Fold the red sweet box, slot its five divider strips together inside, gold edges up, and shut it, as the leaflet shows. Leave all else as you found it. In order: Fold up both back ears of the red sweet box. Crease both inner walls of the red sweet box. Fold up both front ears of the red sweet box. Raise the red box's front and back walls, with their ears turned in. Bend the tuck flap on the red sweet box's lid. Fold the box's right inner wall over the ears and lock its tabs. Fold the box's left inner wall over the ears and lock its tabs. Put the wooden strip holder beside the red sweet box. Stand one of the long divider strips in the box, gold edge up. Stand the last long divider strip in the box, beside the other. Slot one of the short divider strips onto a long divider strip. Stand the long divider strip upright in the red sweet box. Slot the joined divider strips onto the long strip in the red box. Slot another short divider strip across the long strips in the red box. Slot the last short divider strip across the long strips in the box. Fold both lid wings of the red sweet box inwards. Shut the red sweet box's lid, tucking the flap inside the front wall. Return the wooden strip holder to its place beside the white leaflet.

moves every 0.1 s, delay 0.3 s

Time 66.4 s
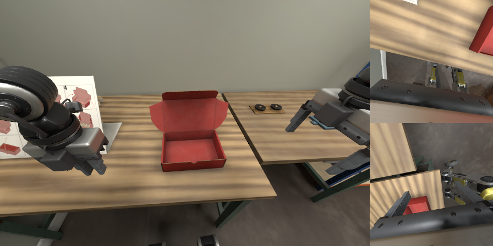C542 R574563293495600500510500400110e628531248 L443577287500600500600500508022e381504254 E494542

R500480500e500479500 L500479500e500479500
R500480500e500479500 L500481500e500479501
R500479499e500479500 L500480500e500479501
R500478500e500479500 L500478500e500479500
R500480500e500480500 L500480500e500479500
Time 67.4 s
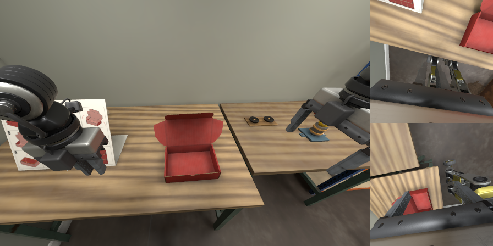C542 R574563293495600500510500400110e628531248 L443577287500600500600500508022e381504254 E494542

hold
hold
B499500502
B495500510
B489500522
B484499535
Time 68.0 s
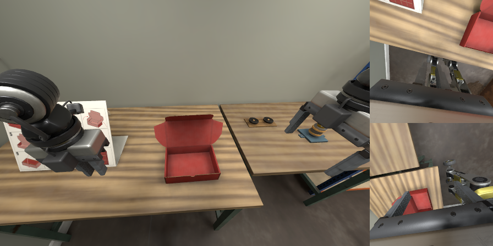C542 R574564293495600500510500400110e628532247 L443578287500600500600500508022e381504254 E494542

B479499546
L499500499 B474499555
R499499500 B470499563
R499499500 B467498569
B466497573
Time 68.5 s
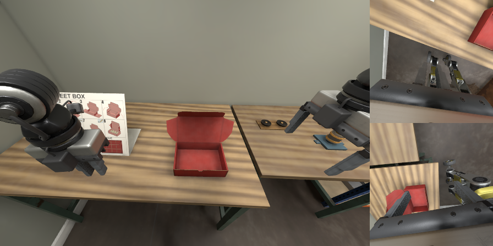C542 R574564293495600499510500400110e627531247 L443578287500600500600500508022e381504254 E494542

B465497575
B465498575
B466498573
B467498569
B470498563
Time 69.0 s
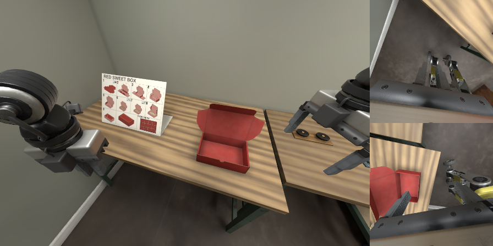C542 R574564294495600500510500400110e628531248 L443578287500600500600500508022e381504254 E494542

B474498555
B479499546
B484500535
R501500500 B489500523
L501500501 B495500511
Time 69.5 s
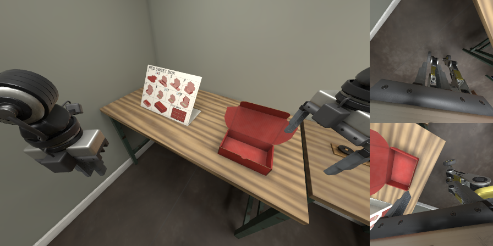C542 R574564294495600500510500400110e628531247 L443578287501600500600499508022e382504257 E494542

B502500505
B510500507
B517500514
B525500522
B533501529
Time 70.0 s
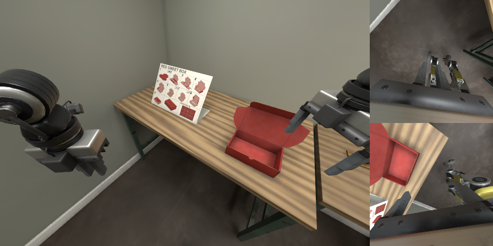C542 R574564294495600500510500400110e627531248 L443577287500600500600500508022e381504254 E493542

B540501534
B546502540
B552502545
B557503549
R499500501 B561503553
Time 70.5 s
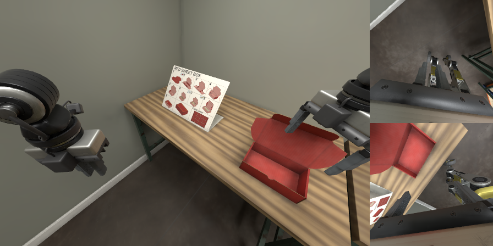C542 R574564294495600500510500400110e627531248 L443577287500600500600500508022e381504254 E494542

L499500500 B565503556
B568504558
B569504560
B569504560
B569504560
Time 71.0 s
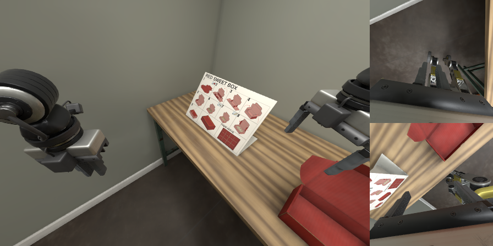C542 R574564294495600500510500400110e627531248 L443577287500600500600500508022e381504254 E493542

B568504559
B566503557
B562503554
B558503550
B554503546
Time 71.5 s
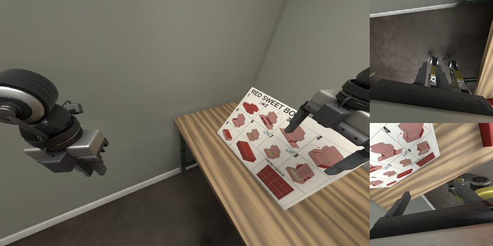C542 R574564293495600499510500400110e628531248 L443577286500600500600500508022e381504253 E494542

B548502542
L500500500 B542501536
B535501530
B527501524
R500500499 B520500518
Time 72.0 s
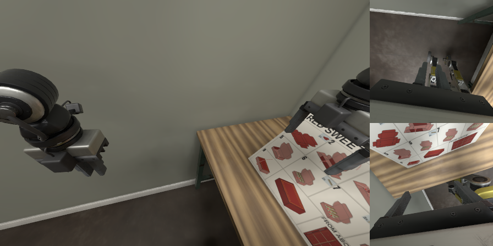C542 R574564293495600499510500400110e628531247 L443577286500600500600500508022e381504253 E494542

R501500498 L501500499 B512500510
hold
hold
hold
hold
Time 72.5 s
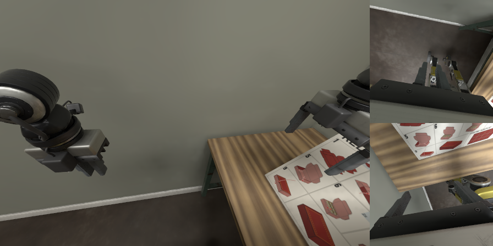C542 R574564293495600499510500400110e628531247 L443578287500600500600500508022e381504254 E494542

hold
hold
hold
R512496499
R524493498
R526493497
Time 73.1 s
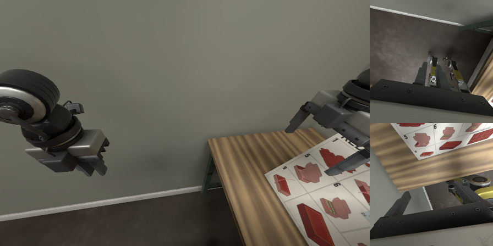C542 R574564293495600500510500400110e628532248 L443578287500600500600500508022e381504254 E494542

R523494498
R522494499
R522493499e501499489
R521493499e502492486
R524494498e502491483
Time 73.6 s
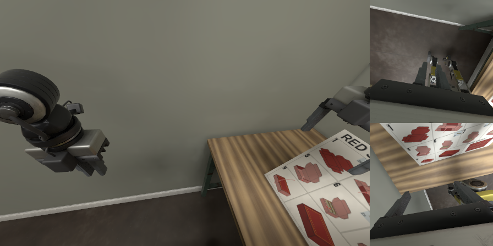C542 R585560292494600500510500400110e628539241 L443578287500600500600500508022e381504254 E494542

R530493499e501491482
R534492499e500489482 Le500498500
R537492499e499488482 Le501499500
R547493499e499489483 Le501500500
R556496499e498489485
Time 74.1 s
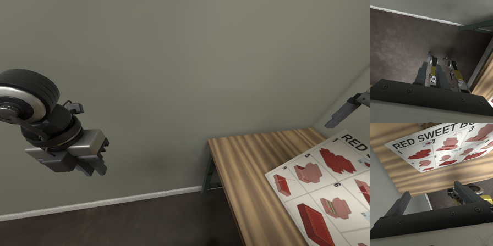C542 R600557292494600500510500400110e628534232 L443578287500600500600500508022e381504254 E494542

R559503499e497485486
R557512500e497480487
R553523499e496478489
R549533498e497485493
R542542497e499495498
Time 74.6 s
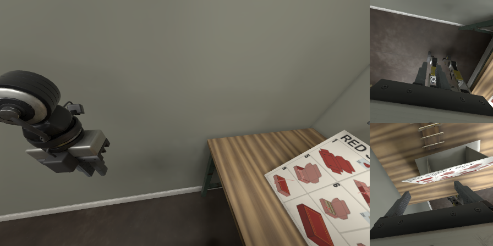C542 R628556291494600499510500400110e627526224 L443578287500600500600500508022e381504254 E494542

R536548497e501503502
R531553497500501499500
R526555496
R522556495
R519557495
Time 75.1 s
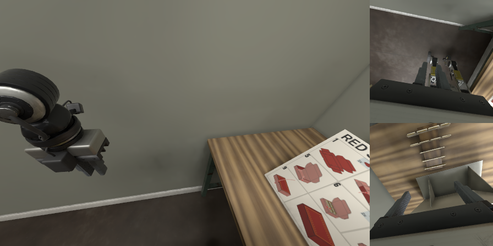C542 R651576290494600499510500400110e627523224 L443578287500600500600500508022e382504254 E494542

R518558494
R516554494
R512542495
R508528497
R504513499
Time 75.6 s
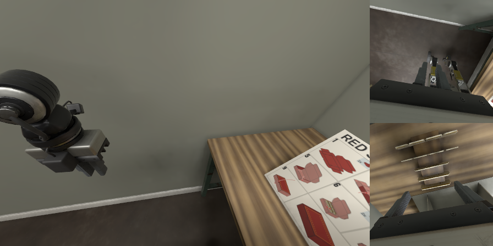C542 R663607286494600499509500400110e628528232 L443578287500600500600500508022e382504254 E494542

hold
hold
hold
hold
R499506500
R499512499
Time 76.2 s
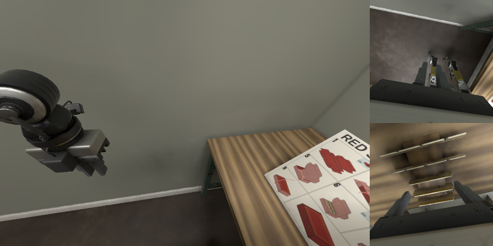C542 R666618285495600499509500400110e629530236 L443578287500600500600500508022e382504254 E494542

R499519499
R499523500
R498525501
R499524500
R499518500
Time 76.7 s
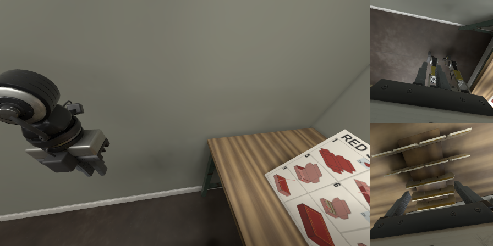C542 R665625285494600499509500400110e628532240 L443578287500600500600500508022e382504254 E494542

R500512500
R500506500
hold
hold
R500500500500500500460
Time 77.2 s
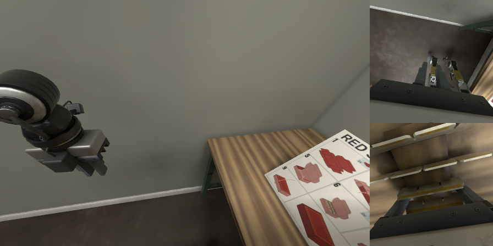C542 R665634285495600499509500400110e628535245 L443578287500600500600500508022e382504254 E494542

R500500500500500500460
R500500500500500500460
R500500500500500500490
R500500500500500500490
R500500500500500500490
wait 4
R500499500
R499497500
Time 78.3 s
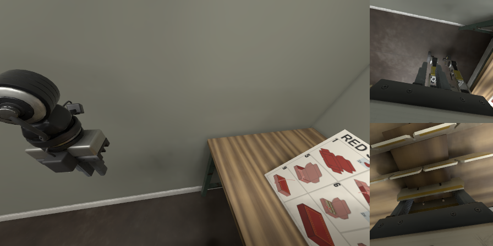C542 R665634285495600499509500400089e628535245 L443578287500600500600500508022e382504254 E494542

R500493500
R501488500
R503479499
R504468499
R506453498e501489474
R506442497e499489470
R504437496
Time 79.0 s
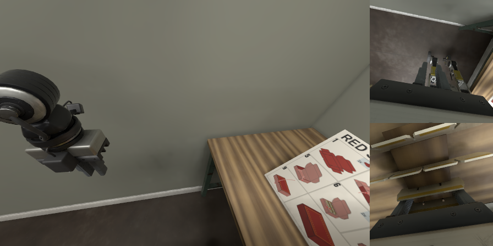C542 R666627285495600499509500400089e628531239 L443578287500600500600500508022e381504254 E494542

R501436497
R497436498
R493436499
R487437499e498495489
R480440500
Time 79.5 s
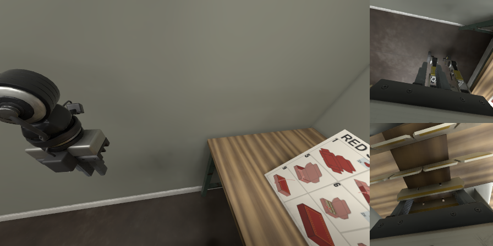C542 R668594283495600499509500400089e627525226 L443578287500600500600500508022e381504254 E494542

R471444501
R463449502e496484492
R454457504e492472489
R446467505e488464487
R440478506e488469488
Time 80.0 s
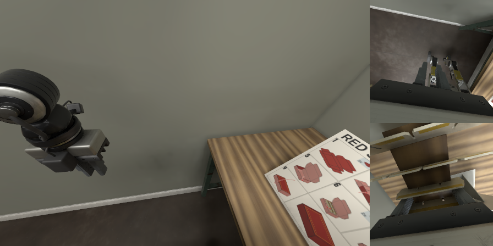C542 R657561283495600499509500400089e626520220 L443577287500600500600500508022e381504254 E494542

R436488507
R435498508
R435505508
R435510508
R436515508
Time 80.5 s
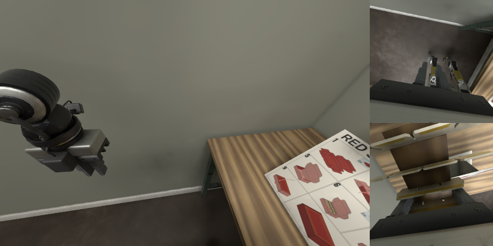C542 R630548286496600499509499400089e622508216 L443578287500600500600500508022e382504254 E494542

R437520507
R439522507
R446521506500499502500e511522539
R453520505e510532543
R458519505e507547551
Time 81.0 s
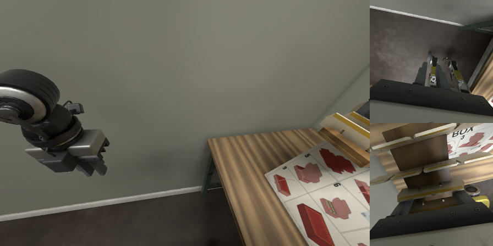C542 R592556290497600499509500400089e625510227 L443578287500600500600500508022e382504254 E494542

R464517504e502565556
R472514504e493559549
R484508502
hold
hold
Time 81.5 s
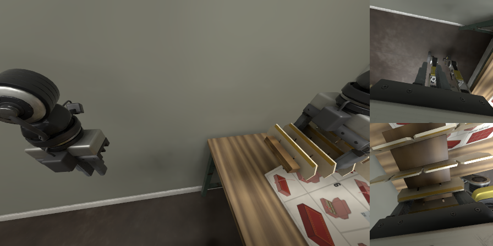C542 R569566292495600500510500400089e626536253 L443578287500600500600500508022e381504254 E494542

hold
hold
hold
B497500498
B491500492
